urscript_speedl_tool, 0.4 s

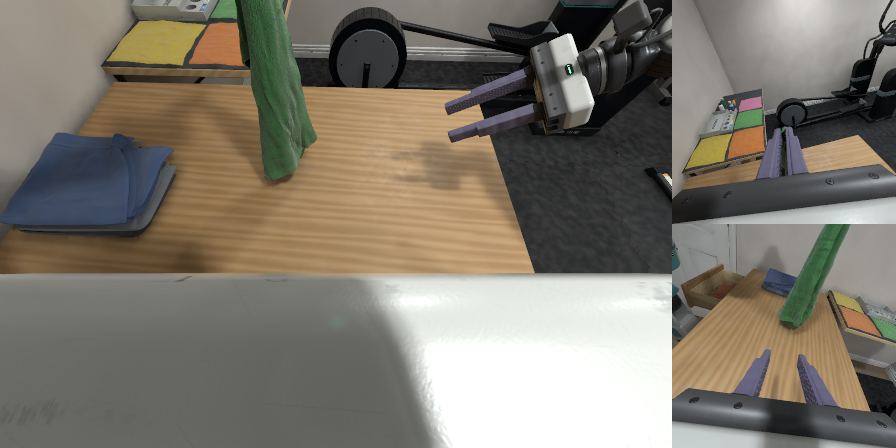R 214 316 370, -81 57 13, 3 -17 98, 49. L -105 -12 451, 15 44 89, 99 0 -17, 8. Base. Head 0 63. Camera 1323, 0 89 45, 100 0 0

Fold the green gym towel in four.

speedl(in_tool([0.000, 0.000, 0.000, 0.00, 0.00, 0.00]), a=5) # right
rq_move(156) # right
speedl(in_tool([0.000, 0.000, 0.000, 0.00, 0.00, 0.00]), a=5) # left
rq_move(242) # left
set_base([0.000, 0.000, 0.000])
set_head([0.00, 0.00])
